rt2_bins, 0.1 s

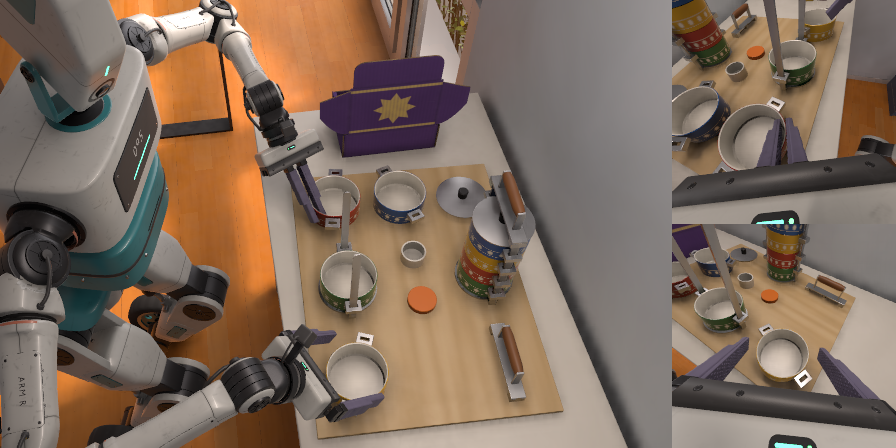R 530 -243 89, 55 47 -70, 65 -76 0, 128. L 431 109 38, 46 -54 -71, -76 -65 0, 9. Base. Camera 529 -725 1176, -4 58 -81, 99 10 2

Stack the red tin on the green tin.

0 128 128 128 129 128 129 0 128 128 128 128 128 128 255 128 128 128
